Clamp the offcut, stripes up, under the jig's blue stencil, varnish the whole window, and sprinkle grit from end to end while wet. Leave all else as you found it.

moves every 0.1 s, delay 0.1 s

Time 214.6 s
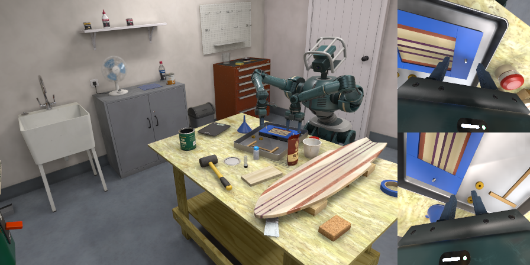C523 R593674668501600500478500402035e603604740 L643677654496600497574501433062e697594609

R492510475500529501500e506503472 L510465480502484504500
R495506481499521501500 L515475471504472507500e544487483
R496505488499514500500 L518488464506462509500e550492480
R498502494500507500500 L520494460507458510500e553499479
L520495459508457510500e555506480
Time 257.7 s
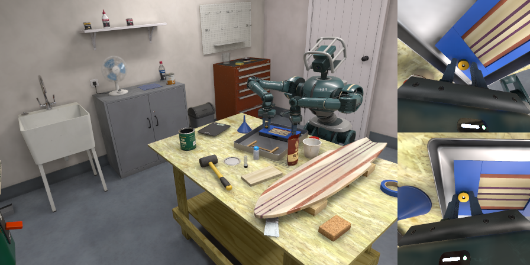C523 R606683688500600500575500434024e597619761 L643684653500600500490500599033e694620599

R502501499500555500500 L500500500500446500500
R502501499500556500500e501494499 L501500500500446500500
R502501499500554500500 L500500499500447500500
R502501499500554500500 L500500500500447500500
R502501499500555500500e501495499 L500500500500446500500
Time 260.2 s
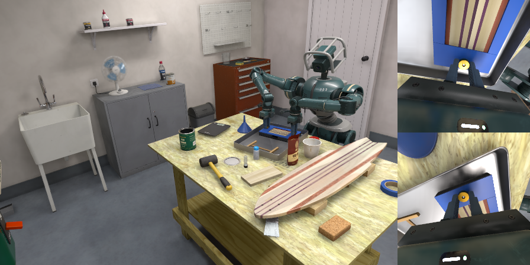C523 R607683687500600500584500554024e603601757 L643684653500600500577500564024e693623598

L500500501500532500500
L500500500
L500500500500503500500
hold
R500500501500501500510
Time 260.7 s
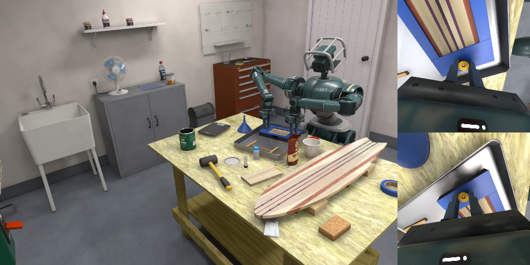C523 R607683687500600500589500546023e603601757 L643684653500600500597500522024e693625598

hold
hold
hold
R500500499500496500500
R500500499500477500500
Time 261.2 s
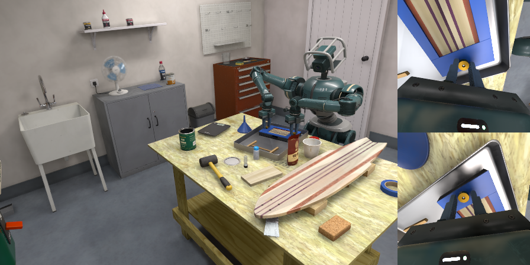C523 R607683688500600500589500545033e603601757 L643684653500600500598500522024e693625598

R500500500500457500500
R500500501500448500500
R500500500500446500500
R500500500500446500500e497508501
R500500500500446500500
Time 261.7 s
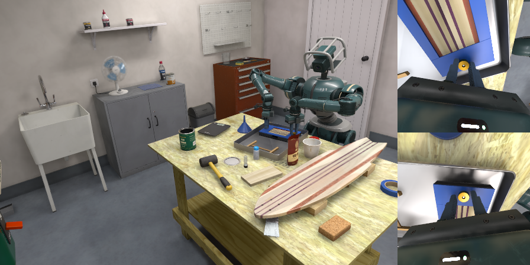C523 R607683688500600500534500594033e601605758 L643684653500600500598500522024e693625598

R500500500500446499500
R500500500500449499500
R500501500500469500500
R500500500500489500500
hold
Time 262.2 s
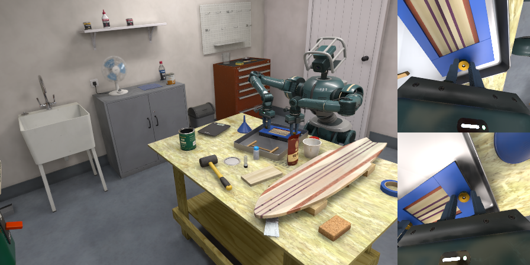C523 R607683688500600501449500586033e599610759 L643684653500600500598500522024e693625598

R500500500499500500482
Re502495500
hold
hold
R501500499500504500500
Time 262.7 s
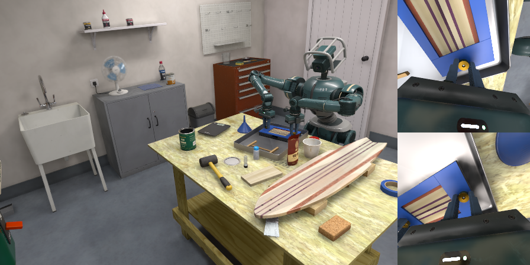C523 R606683688500600500447500585024e600608760 L643684653500600500598500522024e693625598

R501500499500523500500
R501500499500543500500
R501500499500553500500
R500500499500552500500
R500500499500533500500
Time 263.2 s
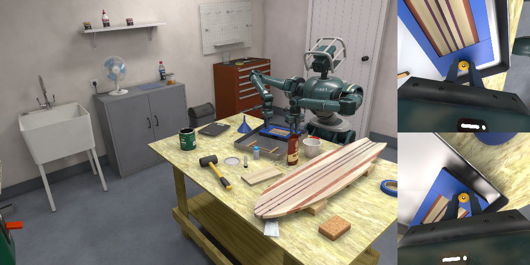C523 R607683688500600500507500600024e601606759 L643684653500600500598500522024e693625598

R500500499500513500500
hold
hold
R500500499500502500513 L500500500500501500513
hold
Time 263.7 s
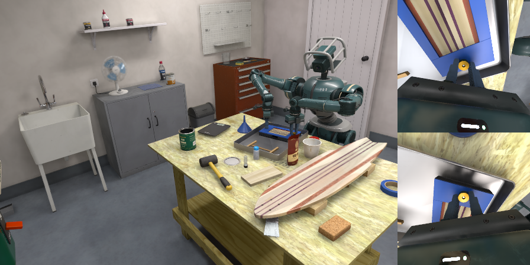C523 R607683688500600500525500597024e601606758 L643684653500600500598500522024e693625598

R500500500
hold
hold
hold
R500499500 L500499500
R500492500 L500492500
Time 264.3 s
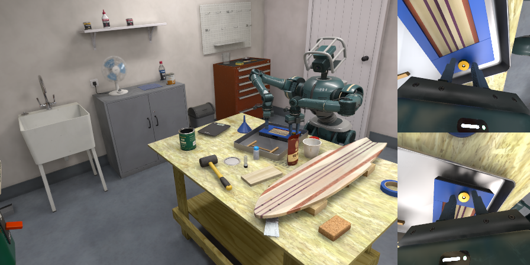C523 R607683688500600500526500596037e601606758 L643684653500600500598500521037e693625598

R499484500 L500483499
R496474503 L503473496
R494466506500499500513e507487511 L507465493500500500513
R494461510500492501500e508487515 L514458488499504501500
R494462512500483502500e508490516 L520455482497510501500
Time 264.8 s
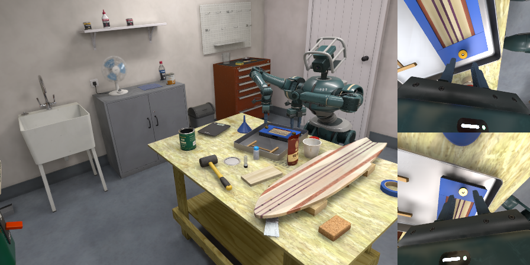C523 R605670689500600500524500597046e603602762 L646671651499600500598501520037e696619597

R499471511500472502500e506495515 L526457476494518503500
R503480510500463503500e503499514 L531460472492525505500
R506485510501458504500e502501513 L534461470491528504500
R506486510501457505500e503502513 L535461470490528504500e549481490
R506486510502457505500e503502513 L535461470488528503500e554479494
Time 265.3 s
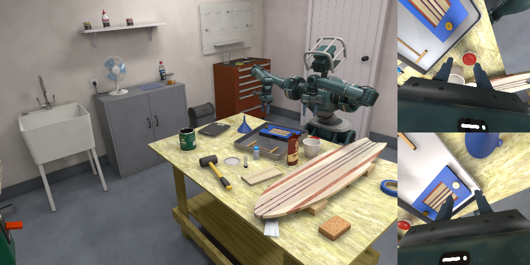C523 R606655696493600498454499589050e605600772 L664645636488598487596508473050e721608590

R506485510503458504500e503502512 L534461471488528502500e553483497
R505486510503458504500e503502512 L531464472489526501500e551488500
R505486510503458505500e503502512 L527469476490522501500e542496500
R506486510504458506500e503502511 L520477483492516501500e530499501
R506486510505458506500e503501509 L513485489495510501500e521498502
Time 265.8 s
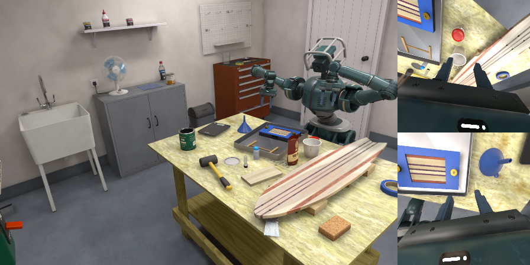C523 R609647702486599495405488528050e607601779 L680627623476594476575502434050e746603591

R505486510506459505500e503501509 L506493494497505500500e511498502
R505485510506458505500
R506485510507458506500
R506486510507458507500
R506486510508458507500
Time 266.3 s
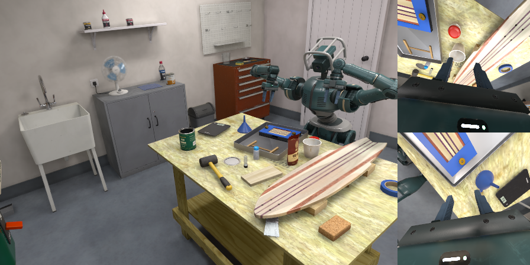C523 R611640707479598492412478458050e608602783 L682626622475593475572500430050e749602591

R506486510509459506500e504499507
R506485510509459507500e505498507
R506485510510459507500e504499507
R505486510511459507500
R505486509511460508500
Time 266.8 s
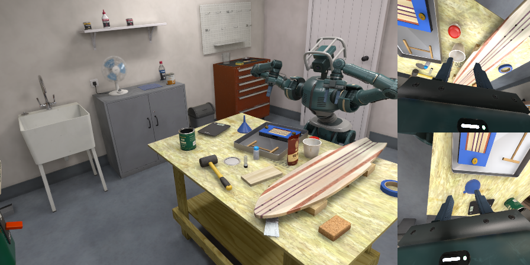C523 R614632713472596490472482406050e610602787 L682626622475593474572500430050e748602591

R505486509510463507500
R505487509510466507500
R504491506508474505500
R503495504505483503500e503498503
R501498502502492501500
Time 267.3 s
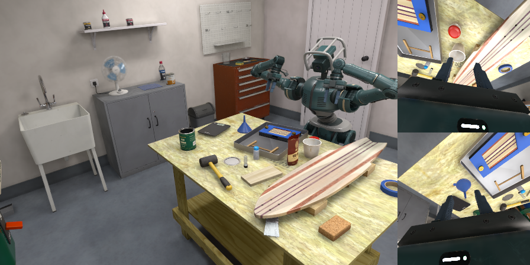C523 R617626718467594487532498405050e610603789 L682626622475593474572500430050e748602591

hold
L500500500
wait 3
B500499500
B500497500
B499495500
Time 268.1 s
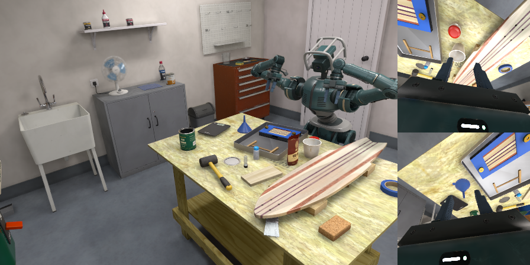C523 R617625718467594487537499407050e610603791 L682625622475593475572500430050e748602592

B499493500
B499491500
B499490500
B499489500
B499487500
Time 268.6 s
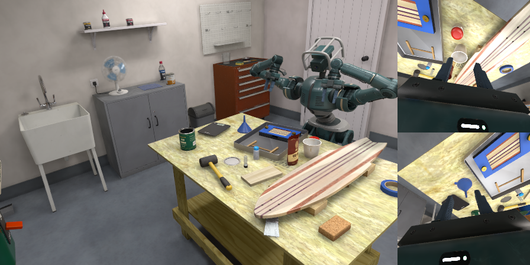C523 R615625722467594487536499407050e609603794 L680625626475593474572500430050e746602595

B499485500
B499484500
B498482500
B498480500
B498479500
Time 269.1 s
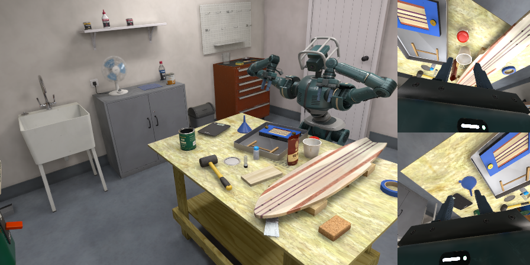C523 R611625729467594487537499407050e605603801 L676626633475593475572500430050e742602603

B498478500
B498477500
B497475500
B497474500
B497472500
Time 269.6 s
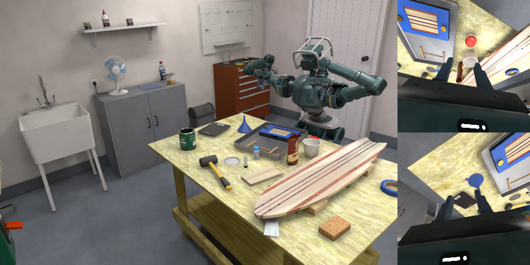C523 R605625740467594487536499407050e598603812 L670626644475593475572500430050e736602614

B498472500
B498470500
B497469500
B497468500
B497467500
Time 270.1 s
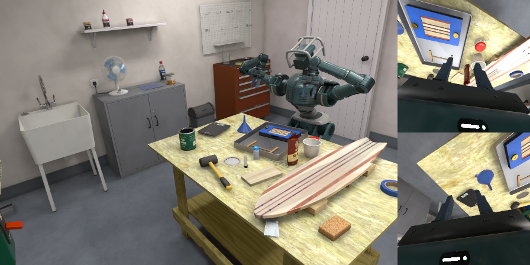C523 R597625754467594487536499407050e591603826 L662626658475593475572500430050e728602628

B497467500
B496465500
B496464500
B496464500
B497463500
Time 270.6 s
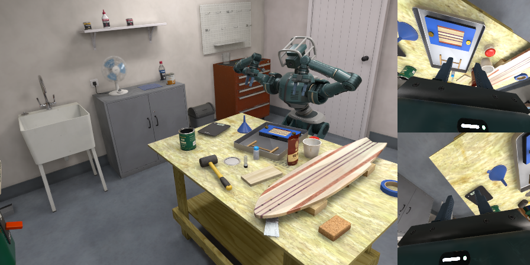C523 R587625773467594486536499407050e579603847 L651625677475593474572500430050e717602648

B497463500
B496462500
B496461500
B496461500
B497461500
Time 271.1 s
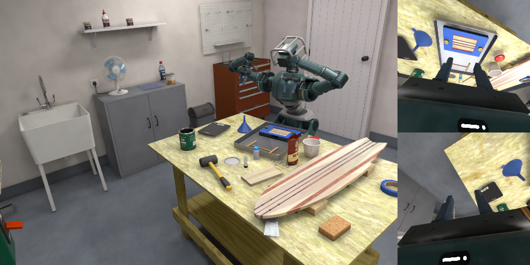C523 R577625790467593487537499407050e571603862 L642625694475593475572500430050e709602663

B497460500
B496460501
B496460500
B496460500
B496460500
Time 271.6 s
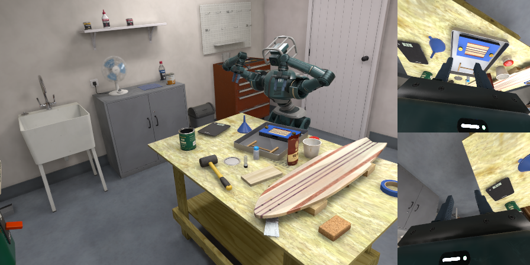C523 R567625809467593487537499407050e560603881 L631625713475593474572500431050e698602683

B496460500
B496460500
B496460500
B496460500
B497461500
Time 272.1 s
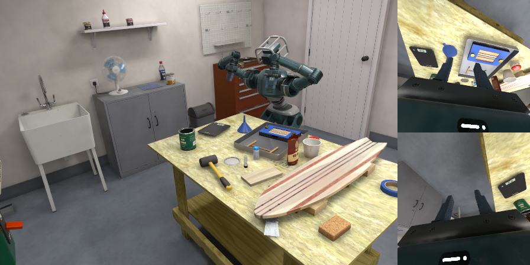C523 R556625829467594487537499407050e549603901 L621626733475593475572500431050e687602702

B497461500
B496461500
B496462500
B496463500
B497464500
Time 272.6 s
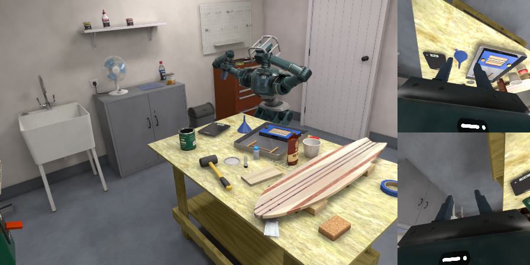C523 R545625848467593486537499407050e539603920 L610625752475593474572500431050e677602721

B497464500
B497465500
B496465500
B496466500
B497468500
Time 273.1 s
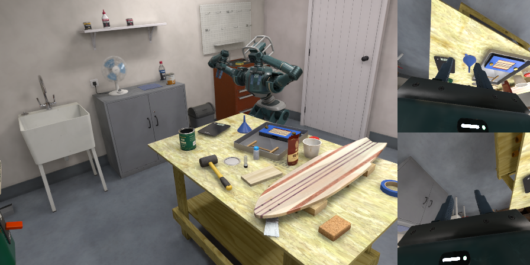C523 R535625865467594487537499407050e529603937 L600626769475593474572500431050e667602739

B497469500
B497470500
B498471500
B498472500
B497474500
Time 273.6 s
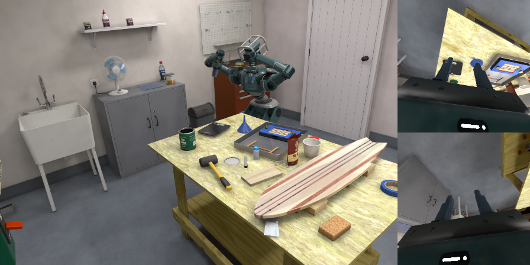C523 R526625882467593486537499407050e519603955 L591625786475593474572500431050e657602756

B497476500
B498477501
B498477501
B498479500
B498481499
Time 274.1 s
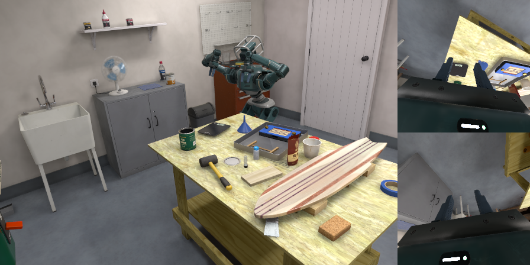C523 R520625893467594486537499407050e513603966 L585625797475593474572500431050e651602768

B498482500
B499483500
B499485500
B499487500
B499488500
